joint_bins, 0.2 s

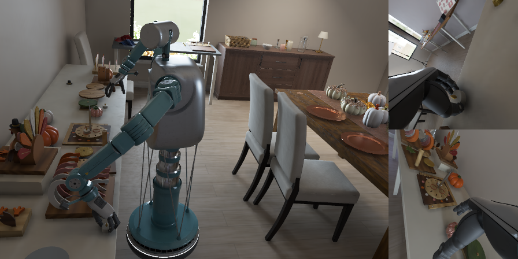R joints 10 122 -52 119 5 18 76, 319 -451 171, 0 0 -100, 82 57 0, 96, tips 15 -12 123, 21 106 124, 4 106 125. L joints 82 65 -120 62 93 -85 145, 308 594 21, -10 -16 -98, 87 -50 0, 29, tips 15 -24 124, 24 -67 126, 7 -68 125. Torso joints 325. Base. Camera 227 1535 907, -20 -88 -43, -98 17 11

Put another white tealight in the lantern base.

128 128 128 128 128 128 128 255 128 128 128 128 128 128 128 128 128 132 132 128 133 126 124 129 36 128 130 129 128 128 128 128 127 128 128 128 128 128
